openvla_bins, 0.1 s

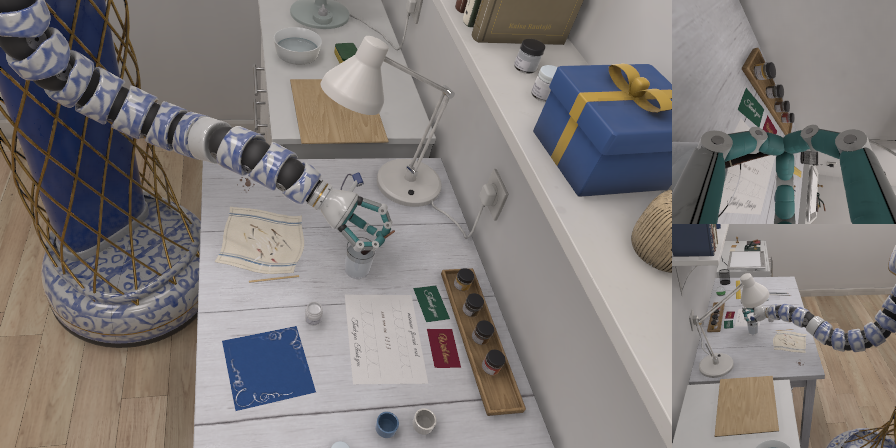R 105 29 1187, 84 54 4, 6 -2 -100, 2, tips 0 -7 132, 8 3 132, -10 7 132. Camera 994, 10 -68 -73

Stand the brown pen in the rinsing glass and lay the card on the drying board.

128 128 128 128 128 128 5 128 125 128 131 130 129 126 129 129
